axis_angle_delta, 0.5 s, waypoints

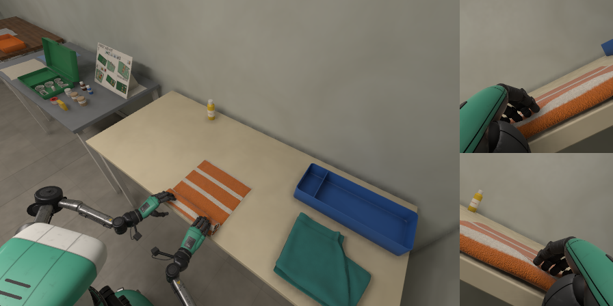R 570 -78 807, 66 27 -70, 72 1 69, 68, tips 15 6 124, 21 89 125, 4 90 125, -12 89 122, -27 88 109. L 566 98 807, 67 -26 -70, -72 -1 -69, 68, tips 15 -7 124, 21 -88 125, 4 -90 125, -13 -88 121, -28 -89 109. Base. Camera 304 -437 1761, 55 39 -74, 59 -80 1

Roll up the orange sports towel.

right position: -1.3 0.0 -0.7; rotation: 0.02 -1.00 0.00 17.4; gripper: 6.0; thumb: 0.0 0.6 0.0; index: 0.0 -0.5 0.0; middle: 0.0 -0.3 0.0; ring: 0.0 -0.7 0.0; little: 0.0 -0.4 0.0
left position: -1.2 -0.1 -0.7; rotation: 0.01 -1.00 0.00 17.4; gripper: 6.0; thumb: 0.0 -0.6 0.0; index: 0.0 0.4 0.0; middle: 0.0 0.4 0.0; ring: 0.0 0.6 0.0; little: 0.0 0.5 0.1
